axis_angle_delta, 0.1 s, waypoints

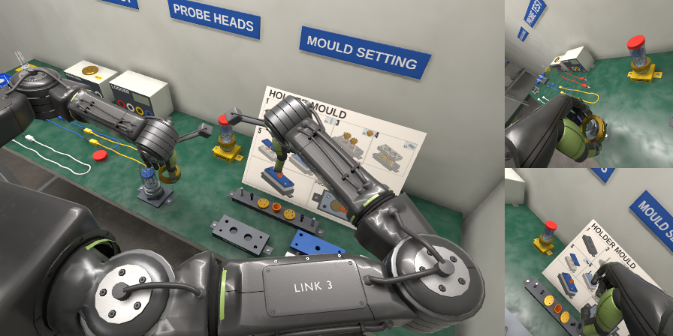R 466 -291 224, 0 0 -100, 100 5 0, 28, tips 16 17 106, 16 76 108, 6 44 74, -10 41 66, -21 39 59. L 411 -12 142, 0 -1 -100, -72 -70 1, 49, tips 15 -17 124, 22 -81 126, 4 -80 125, -12 -75 122, -28 -77 109. Camera -38 -373 738, 65 20 -73, 31 -95 2

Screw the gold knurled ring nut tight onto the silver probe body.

right position: 0.0 0.1 0.0; rotation: 0.16 -0.61 0.78 0.1; gripper: 2.8; thumb: -0.1 0.0 0.0; index: 0.0 0.0 0.0; middle: 0.0 0.0 0.0; ring: 0.0 0.0 -0.1; little: 0.0 0.0 0.0
left position: 0.5 5.2 3.0; rotation: 0.02 0.01 1.00 16.7; gripper: 3.5; thumb: 0.1 -1.3 -0.2; index: -0.1 1.0 -0.1; middle: 0.0 0.4 -0.1; ring: 0.0 0.0 0.0; little: 0.0 0.0 0.0
